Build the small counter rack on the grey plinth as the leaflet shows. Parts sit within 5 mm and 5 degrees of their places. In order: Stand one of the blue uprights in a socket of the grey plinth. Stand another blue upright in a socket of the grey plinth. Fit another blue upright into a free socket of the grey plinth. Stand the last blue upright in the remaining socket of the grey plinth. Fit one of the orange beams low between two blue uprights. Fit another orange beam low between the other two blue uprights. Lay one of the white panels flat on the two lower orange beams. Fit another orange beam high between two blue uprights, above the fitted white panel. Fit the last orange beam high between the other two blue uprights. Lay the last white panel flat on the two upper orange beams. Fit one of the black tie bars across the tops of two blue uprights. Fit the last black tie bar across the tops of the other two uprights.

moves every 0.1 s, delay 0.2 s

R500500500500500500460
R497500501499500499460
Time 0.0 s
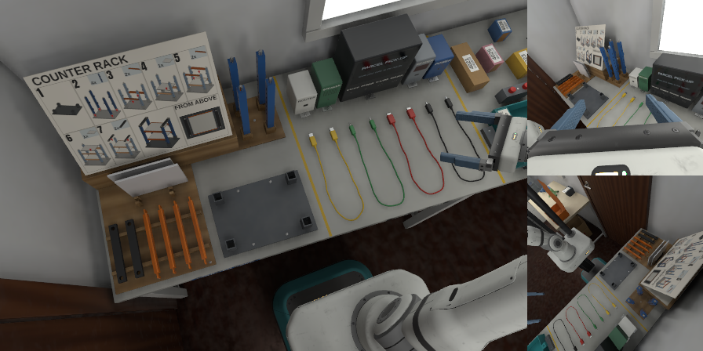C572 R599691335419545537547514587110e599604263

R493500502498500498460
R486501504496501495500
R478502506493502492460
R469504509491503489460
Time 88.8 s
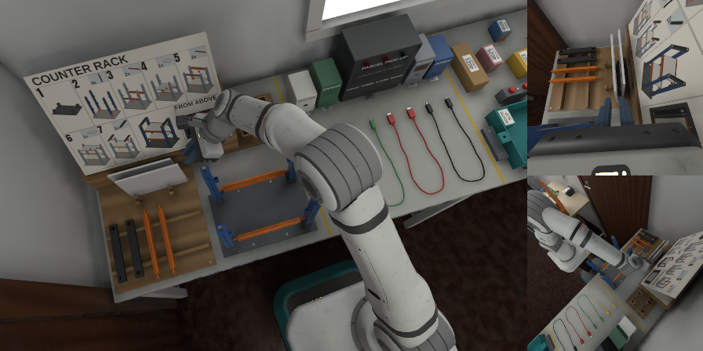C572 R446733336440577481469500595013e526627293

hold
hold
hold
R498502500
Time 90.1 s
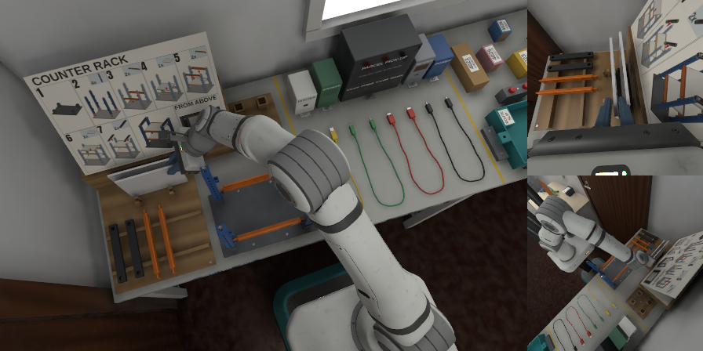C572 R435743333438577482470499595013e517635294

R500500500
R500500500500500500487
hold
hold
hold
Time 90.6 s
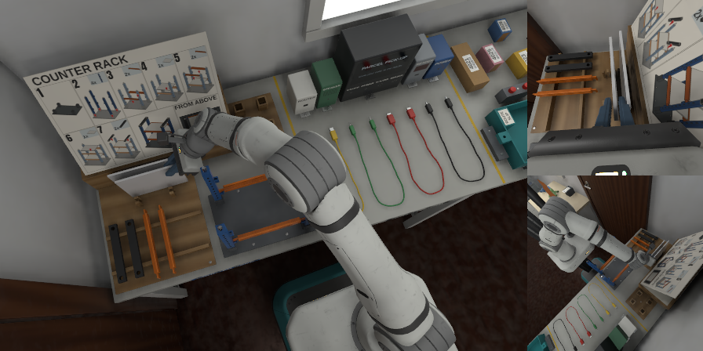C572 R434744332438576482470499595013e516636294

hold
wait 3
R500496500
R500490500
R500480499
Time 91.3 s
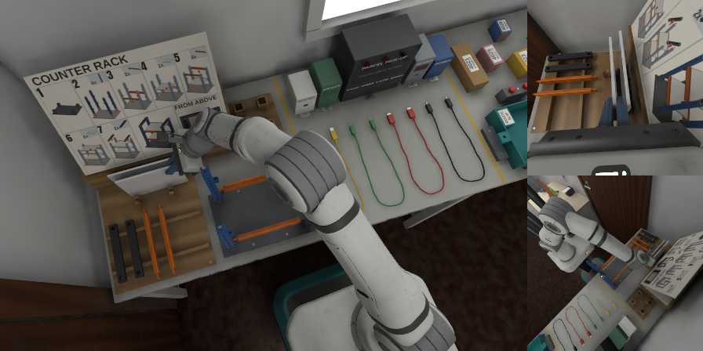C572 R434744332438576482470499595005e516636294

R500472499500500501500
R503464500
R506459500
R512456500
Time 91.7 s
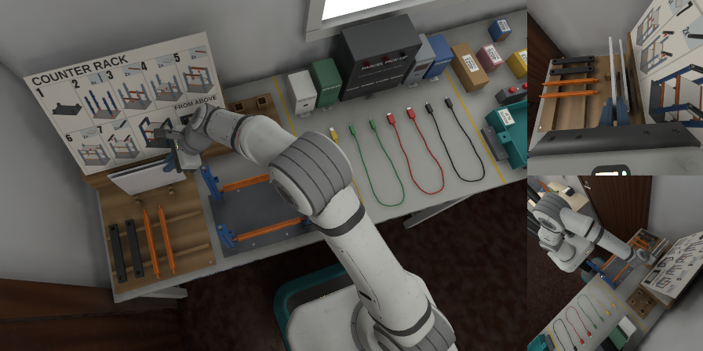C572 R434737332438576482470499595005e518632292

R517455499
R521454499
R524453500
R525454499
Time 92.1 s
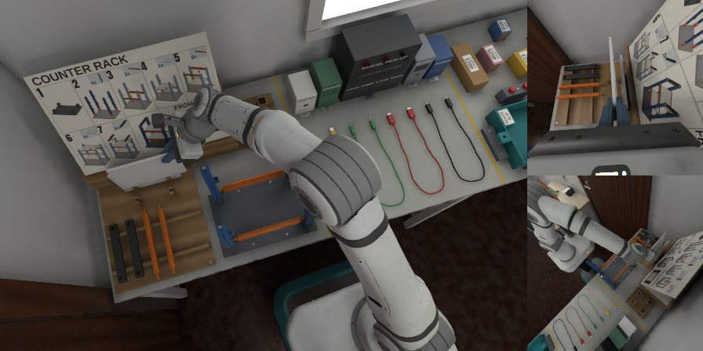C572 R438719332438576482470499595005e526622286

R525454499
R525454499
R525454500
R525454500
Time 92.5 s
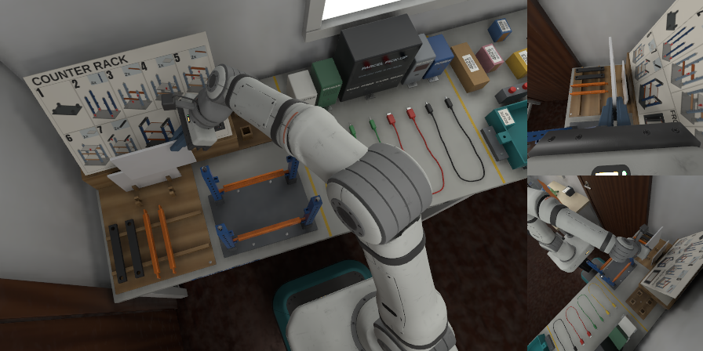C572 R449699332438576482470499596005e537612279

R525455499
R528459496
R531465493
R536474488
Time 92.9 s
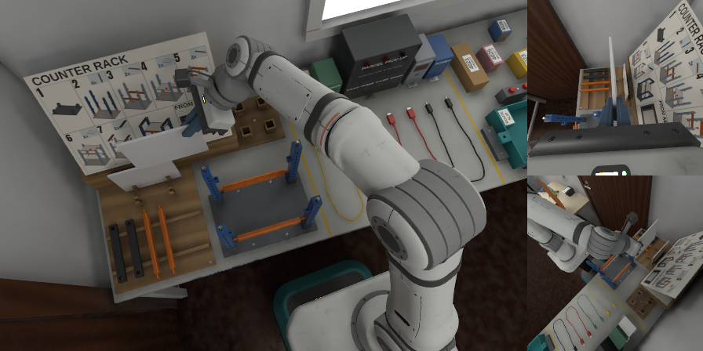C572 R460679332438576482470499595005e546605271

R540482483
R543490480
R544496479
R542506483
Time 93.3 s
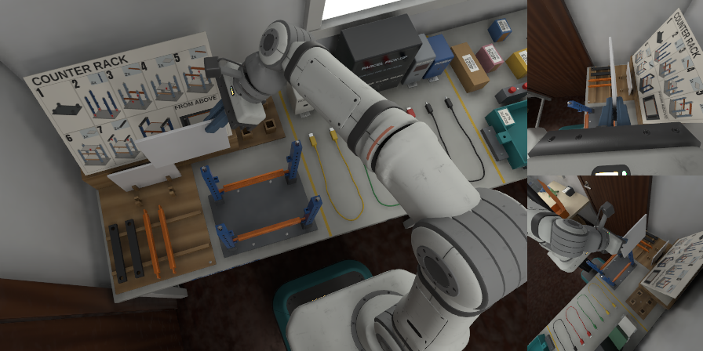C572 R475668327438576482470499596005e556600260

R538516488
R534528494
R531537498
R529542500
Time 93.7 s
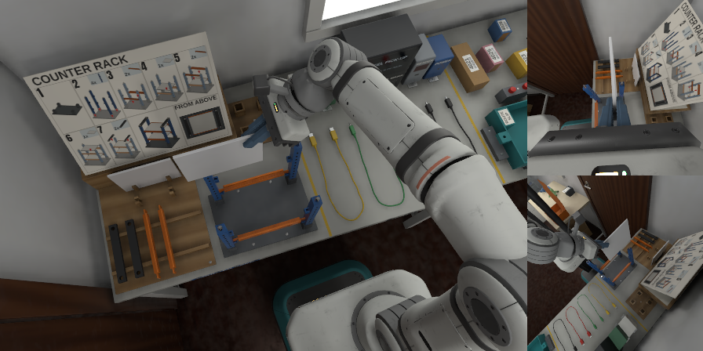C572 R493670320438576482470498596005e564597250

R528543501
R527544502499501499500
R526545502
R523546501500500500500
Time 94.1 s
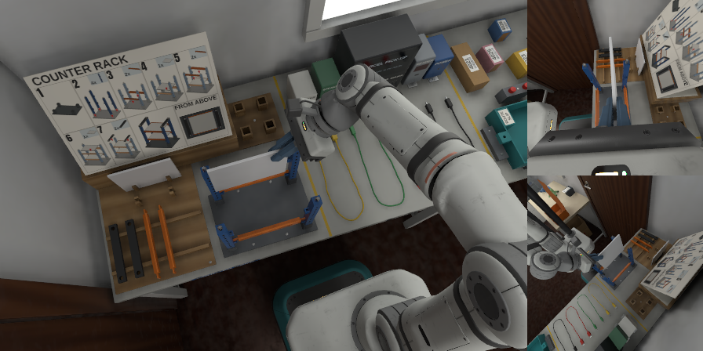C572 R506687320438576482470499595005e565597253

R520547500
R517548499
R515549498
R514550498
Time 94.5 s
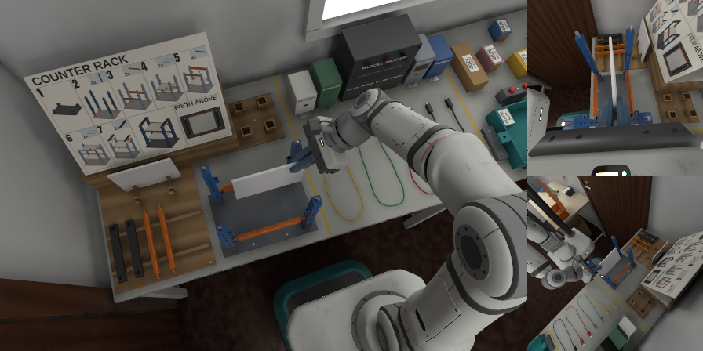C572 R516707321438576482471499596005e565600264

R514549499
R513544498
R511537498
R507526498
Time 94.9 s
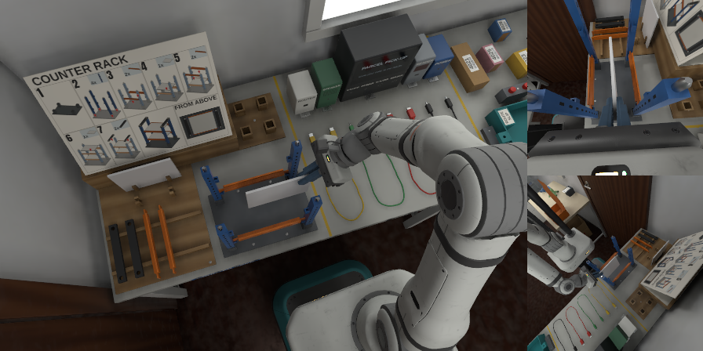C572 R522729320438576482471499596005e565607281

R504516499
R502506499
hold
R501499500
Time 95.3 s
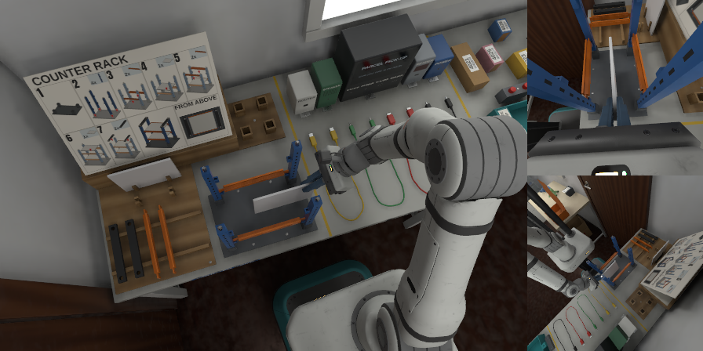C572 R525741320438577482471499596005e566613291

hold
R500500500
R500502500
R500504500
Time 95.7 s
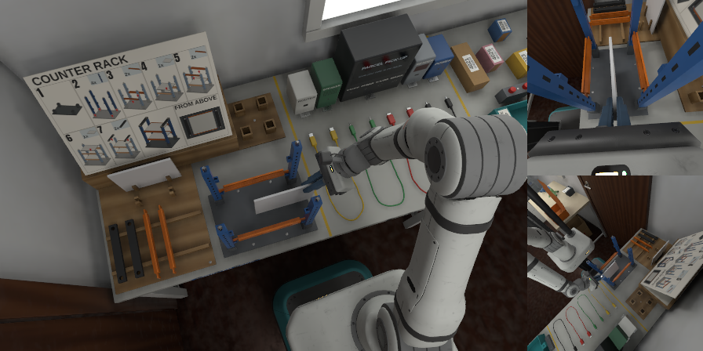C572 R526742320439577482471499596005e566613291

R500505501
R500505500
R500505500
R500503500
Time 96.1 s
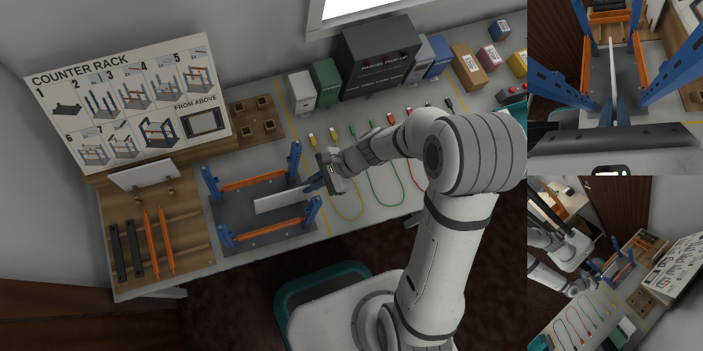C572 R526743320439577482471499596005e566614293

R500500500
hold
hold
hold
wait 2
